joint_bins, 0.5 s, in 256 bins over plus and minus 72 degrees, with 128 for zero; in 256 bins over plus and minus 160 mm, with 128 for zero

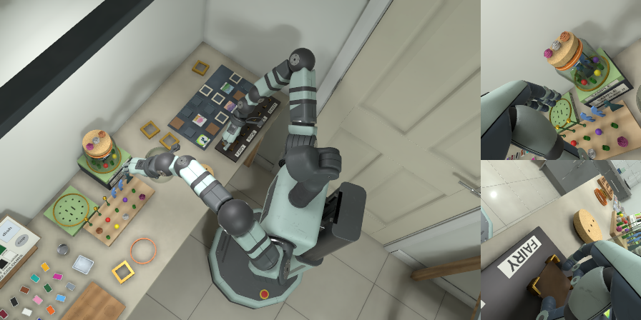R joints 155 56 -20 128 2 -18 -118, 320 -285 20, -1 0 -100, 30 96 0, 27, tips 13 12 91, 13 66 92, 5 37 54, -9 35 48. L joints 152 -5 32 93 29 -23 7, 561 37 267, 0 0 -100, -100 0 0, 81, tips 13 10 103, 18 -89 104, 3 -89 105, -11 -90 102. Torso joints 703. Base. Camera 278 449 1526, -1 -41 -91, -95 -28 14

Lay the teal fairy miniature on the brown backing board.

132 124 129 128 128 124 133 113 128 123 130 127 133 130 128 128 134 128 127 132 128 128 128 128 128 128 128 255 128 128 128 128 128 128 128 128 128 128 128 128 128 128 128 128
